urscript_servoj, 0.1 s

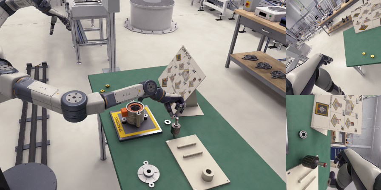R joints 73 68 -70 57 48 -42 -17, 634 -738 1007, 5 -72 -70, 100 8 0, 16, tips 17 25 106, 17 67 107, 6 43 74, -10 40 66, -21 39 60. L joints 116 34 -79 110 83 -98 74, 496 85 1225, 0 0 -100, -100 0 0, 96, tips 15 12 123, 21 -106 124, 4 -106 125, -13 -107 122, -28 -104 102. Torso joints 693. Camera -127 -1220 1714, 60 58 -56, 71 -70 4
servoj([1.2729, 1.1865, -1.2242, 1.0013, 0.8380, -0.7412, -0.2921]) # right
rq_move(214) # right
set_thumb([0.017, 0.025, 0.106]) # right
set_index([0.017, 0.067, 0.107]) # right
set_middle([0.006, 0.043, 0.074]) # right
set_ring([-0.010, 0.040, 0.066]) # right
set_little([-0.021, 0.039, 0.060]) # right
servoj([2.0251, 0.5990, -1.3767, 1.9161, 1.4502, -1.7038, 1.2951]) # left
rq_move(0) # left
set_thumb([0.015, 0.012, 0.123]) # left
set_index([0.021, -0.106, 0.124]) # left
set_middle([0.004, -0.106, 0.125]) # left
set_ring([-0.013, -0.107, 0.122]) # left
set_little([-0.028, -0.104, 0.102]) # left
set_torso([0.693])

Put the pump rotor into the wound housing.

servoj([1.2588, 1.1862, -1.2263, 1.0036, 0.8243, -0.7273, -0.2731]) # right
rq_move(219) # right
set_thumb([0.017, 0.026, 0.106]) # right
set_middle([0.006, 0.044, 0.074]) # right
set_little([-0.021, 0.039, 0.059]) # right
